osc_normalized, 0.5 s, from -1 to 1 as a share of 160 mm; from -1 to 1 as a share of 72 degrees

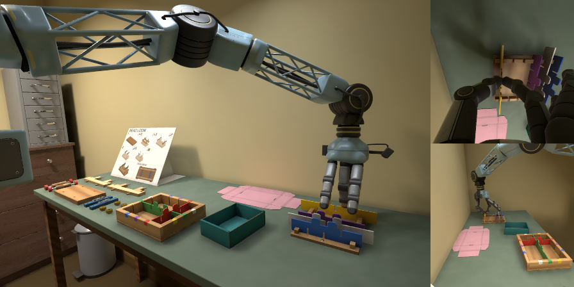R 763 -488 864, -11 1 -99, -99 7 11, 0, tips 0 -12 175, 30 120 161, 0 9 178, -30 119 161. Base. Camera 47 -538 1122, 82 56 -13, 55 -83 -5

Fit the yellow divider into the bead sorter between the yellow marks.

[-0.005, 0.018, 0.305, 0.000, -0.001, 0.014, 1.00, 0.000, 0.000, 0.000, 0.000, -0.078, 0.050, 0.000, -0.001, -0.001, 0.000, -0.082, 0.054, 0.000, 0.000, 0.000]
